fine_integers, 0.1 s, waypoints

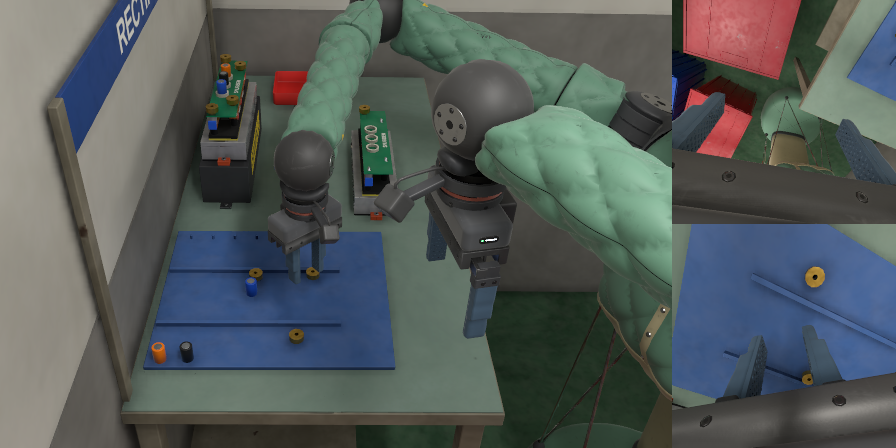R 708 -132 114, 0 0 -100, 89 46 -1, 36. L 606 210 368, 0 0 -100, 0 -100 0, 110. Base. Camera 853 729 876, -17 -77 -61, -98 21 2
70754,-13243,11424,-16252,-26866,96,3626,60643,20986,36782,-31410,-10,35,11000,0,0,0

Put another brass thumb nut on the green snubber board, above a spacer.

73047,-8063,7148,-14670,-27769,-28,3626,60713,21113,36787,-31413,-11,23,11000,22,39,2
